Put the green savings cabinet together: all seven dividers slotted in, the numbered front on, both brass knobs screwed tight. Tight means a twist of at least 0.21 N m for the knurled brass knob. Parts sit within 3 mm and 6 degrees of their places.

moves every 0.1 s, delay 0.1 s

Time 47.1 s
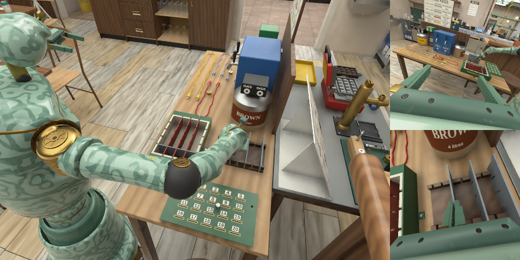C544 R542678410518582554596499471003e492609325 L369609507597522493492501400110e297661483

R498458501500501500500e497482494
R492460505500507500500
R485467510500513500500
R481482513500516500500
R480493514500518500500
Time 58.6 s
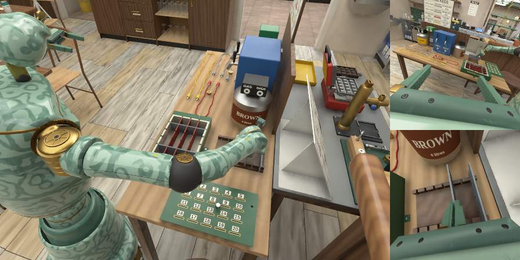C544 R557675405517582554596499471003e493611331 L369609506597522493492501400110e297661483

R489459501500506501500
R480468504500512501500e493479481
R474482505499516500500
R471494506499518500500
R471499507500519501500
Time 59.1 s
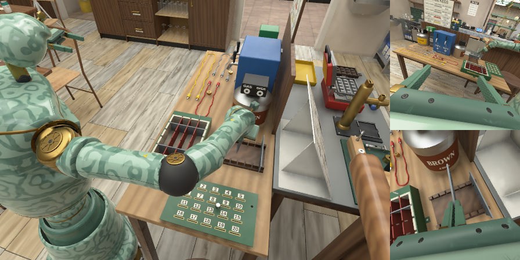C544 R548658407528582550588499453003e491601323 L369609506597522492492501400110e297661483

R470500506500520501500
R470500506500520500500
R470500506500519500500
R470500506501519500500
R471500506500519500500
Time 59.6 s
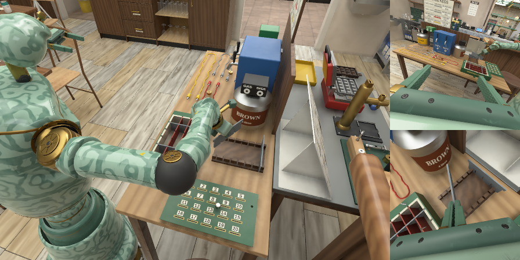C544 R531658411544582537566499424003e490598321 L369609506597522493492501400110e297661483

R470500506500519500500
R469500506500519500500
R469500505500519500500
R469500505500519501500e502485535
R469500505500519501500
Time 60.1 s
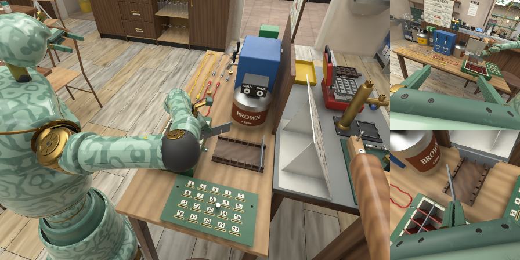C544 R515658414555581520535500406003e492593332 L369609506597522493492501400110e297661483

R468500505500519500500
R468501505499519500500
R468500506499519501500
R468500506500519501500
R468501505500519500500
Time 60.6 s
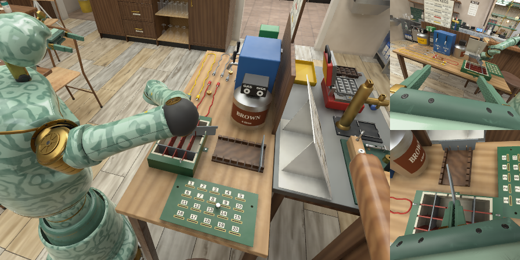C544 R497658418558581499499500400003e491587353 L369609507597522493492501400110e297661483

R469505504500518500500
R472510504500516501500
R483514503500510501500
R493516501
R498511500500501500500
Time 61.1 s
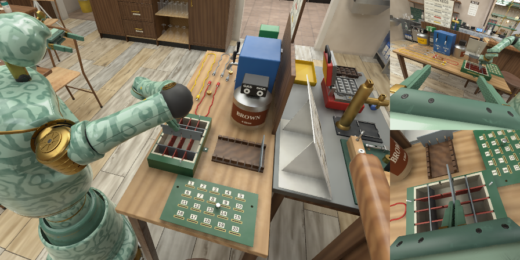C544 R484663420556581484472500404003e488588372 L369609507597522493492501400110e297661483

hold
hold
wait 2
R499502500
R497505501
R497508501499500500500
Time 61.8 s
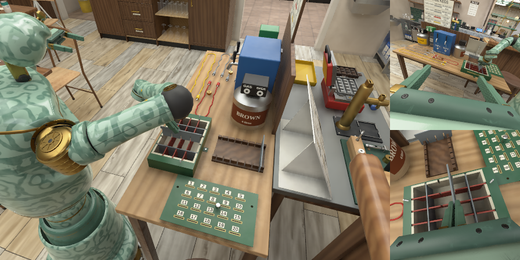C544 R484665420556581484472500404003e488590373 L369609506597522493492501400110e297661483

R499510501
R500510500
R500509499
R500505499
hold
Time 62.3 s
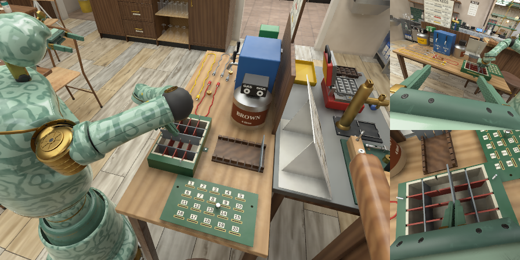C544 R483671420556581483472499404003e488594375 L369609506597522493492501400110e297661483

hold
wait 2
R499502500501501500500
R499505500
R500509500
R500511500500500501500
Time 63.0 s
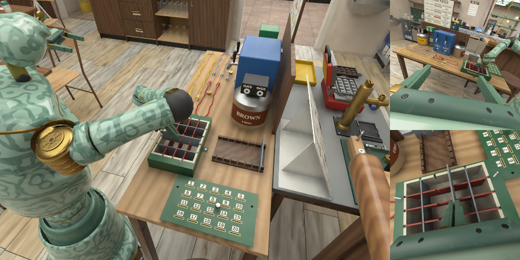C544 R483673420556581483471500404003e488595376 L369609506597522493492501400110e297661483

R500512500
R500513499500500500500
R500512499
R499510500
R499505500
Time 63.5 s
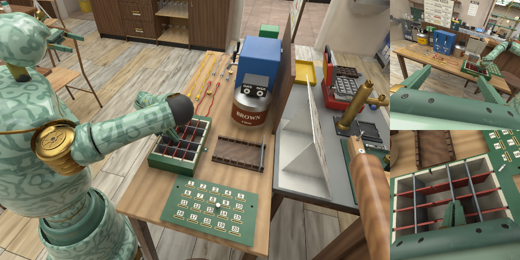C544 R483680420555582483471500404003e489600377 L369609507597522493492501400110e297661483

hold
hold
hold
R500500500500500500521
hold
hold
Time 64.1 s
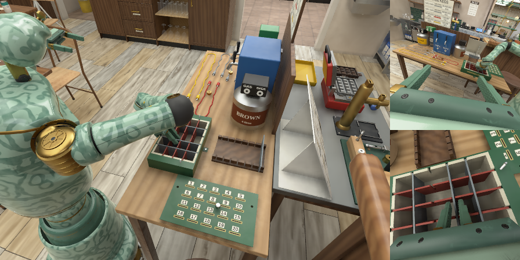C544 R483681421556581483471500404024e489601377 L369609507597522493492501400110e297661483

R500500499
R500499499
R500492500
R500483500
R505472498500497500500
R512466496500494500500
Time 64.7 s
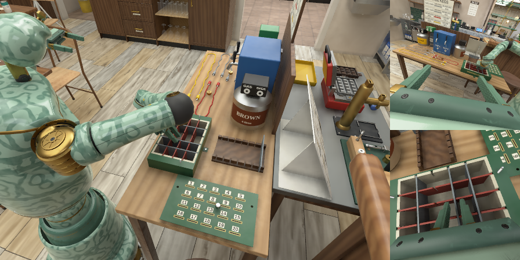C544 R484676420556581483472500404024e489599376 L369609507597522492492501400110e297661483

R523475495500489500500
R532489493500484500500
R537496492500482500500
R538498492500482500500
R537498493500482500500
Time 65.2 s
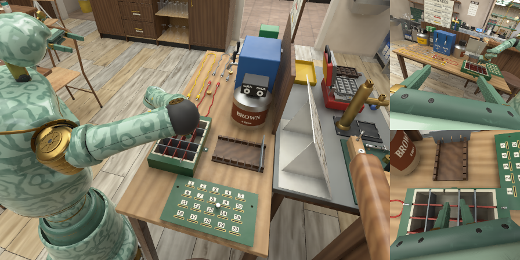C544 R499667417557582498498500400024e492592359 L369609506597522492492501400110e297661483

R536498493500482500500
R536499493500482499500e501505461
R536499492501482499500e498505465
R535498493501482500500e497507465
R535497492501482500500
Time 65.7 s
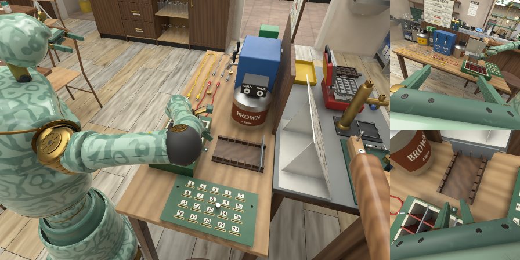C544 R519666413555582518531499405024e493595338 L369608507597522492492501400110e297661483

R535500491500482500500
R535500493500482500500
R535499493500482500500
R534498492501482500500e498511488
R534498492501482500500e499511492
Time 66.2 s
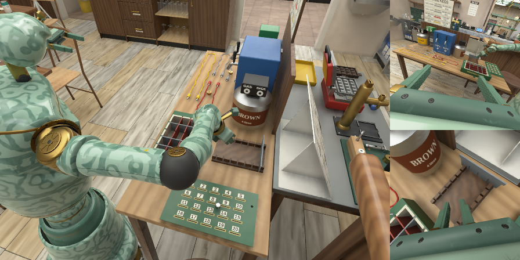C544 R538666409545582535562499422024e491599325 L369609506597522493492501400110e297661483

R533499492500482500500
R534498492500481500500
R534498492500482500500
R534498492501482499500
R534499492501481499500
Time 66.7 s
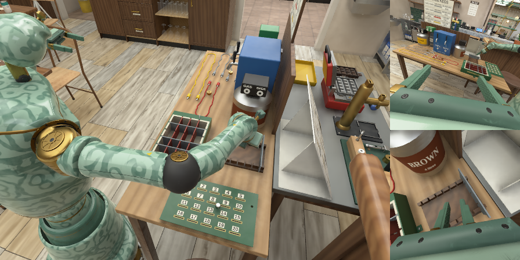C544 R558666404530583547584500446024e492604326 L369609506597522493492501400110e297661483

R531502492501483499500
R527506494501485499500
R518510495500489499500
R509514498500495499500
R504511498
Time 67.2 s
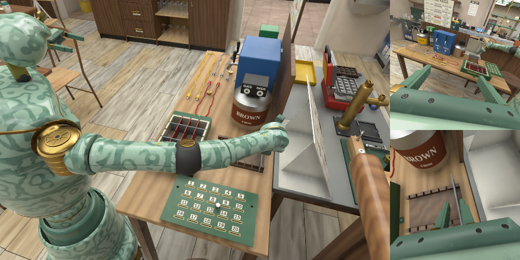C544 R571669400516582554596500471024e495612343 L369609507597522493492501400110e297661483

hold
R500500499
hold
hold
R500503499
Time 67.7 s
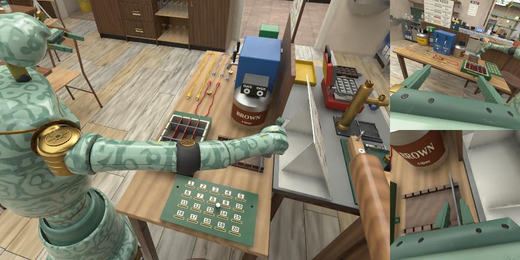C544 R571672400517582554596500471024e495614346 L369609506597522493492501400110e297661483

R500508500
R500514500
R499517500
R499514500
R500510499
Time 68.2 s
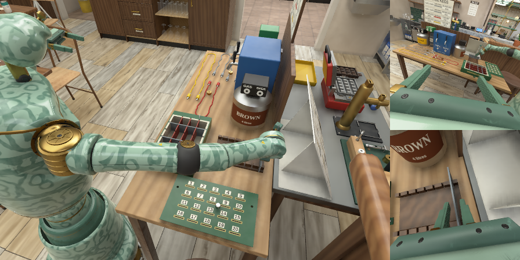C544 R571678400517582554596500471024e495617347 L369609507597522493492501400110e297661483

R500505499
hold
hold
R499499500500500500476
hold
hold
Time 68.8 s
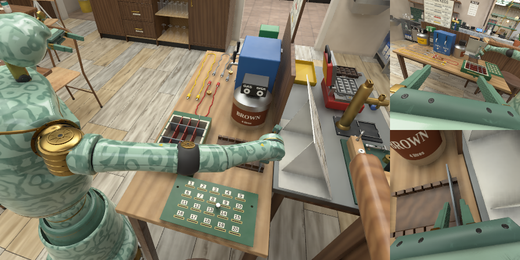C544 R571680400517582554596500471019e495619348 L369609506597522493492501400110e297661483

hold
R500498499
R500491499
R500481500
R499467500
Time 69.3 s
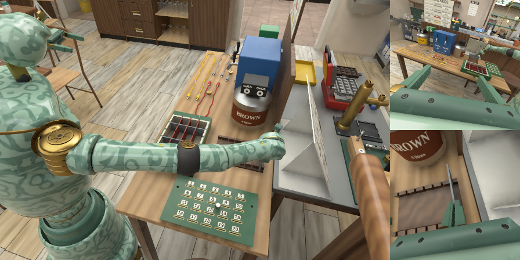C544 R571678400517582554596500471003e495618347 L369609507597522493492501400110e297661483

R497457500500501500500
R489460503500506500500
R479468507500511500500
R472481510499515500500
R467493512499518501500e492481473
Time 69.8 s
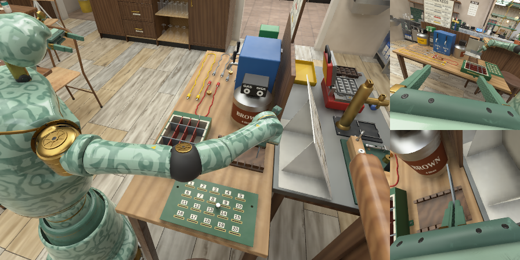C544 R566659402524582552591499459003e494606334 L369609506597522492492501400110e297661483

R464499514500519501500
R464500514500518501500
R464500514500519501500
R464501513500519501500
R464501513500520500500e501497507
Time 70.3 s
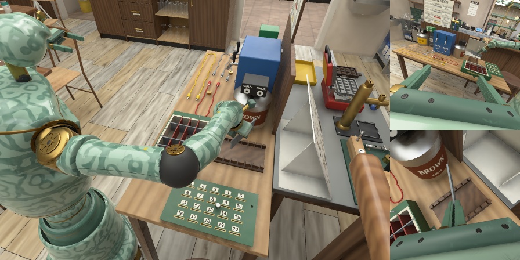C544 R546658410540582540572499430003e491598325 L369609506597522492492501400110e297661483

R465500513500520500500
R466499513500519500500
R465498512500519500500
R463500512500520500500
R463501513500520500500
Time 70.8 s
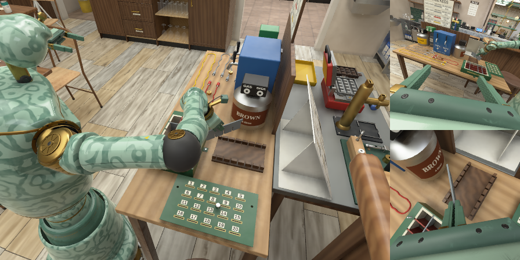C544 R527658417553582524542499409003e492594333 L369609506597522493492501400110e297661483

R463501513500519501500
R463500512500519501500
R463500512500520500500e493484546
R463500512499519500500e490484547
R462499512499519501500
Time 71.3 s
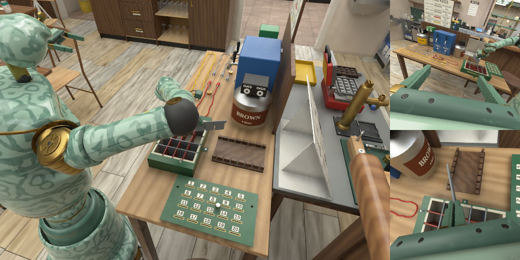C544 R507658425558581504506500400003e492587355 L369609506597522493492501400110e297661483

R462500512500519501500
R464504512500518500500
R466509511500517500500
R478513507500511500500
R490517502500505500500
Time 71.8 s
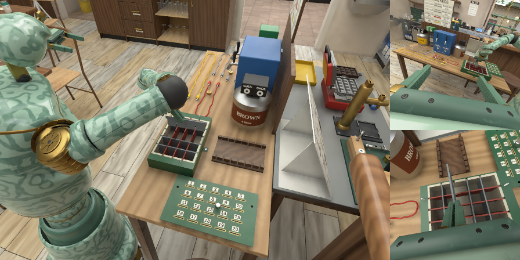C544 R488661431556581484473500404003e485586378 L369609507597522493492501400110e297661483

R498513500
hold
hold
hold
hold
hold
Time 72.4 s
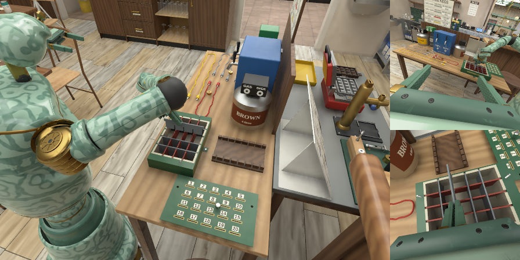C544 R487665432556581483471500404003e484589382 L369609507597522493492501400110e297661483

hold
R500505500
R500511500500500501500
R500513500
R500511500
R499507500
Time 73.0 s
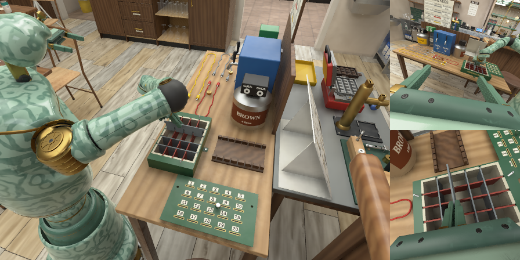C544 R487669432555582483471500404003e485592382 L369609507597522493492501400110e297661483

hold
R500500499
hold
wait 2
R500502500500500499500
R500505500
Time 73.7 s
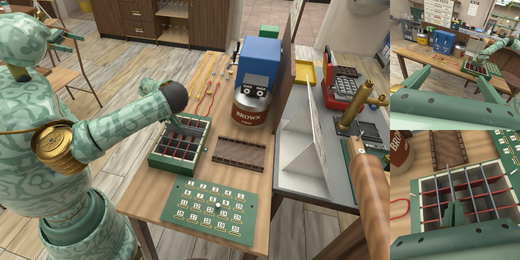C544 R487671432555582483471500404003e485593382 L369609507597522493492501400110e297661483

R500508500
R500510499
R500512499
R499513500
R500513500
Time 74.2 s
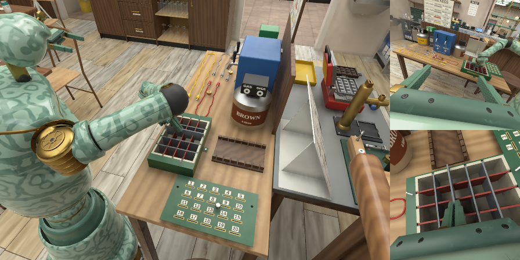C544 R487676432556581483471500404003e485597384 L369609506597522493492501400110e297661483

R500511500
R500506499
hold
hold
R500500500500500500523
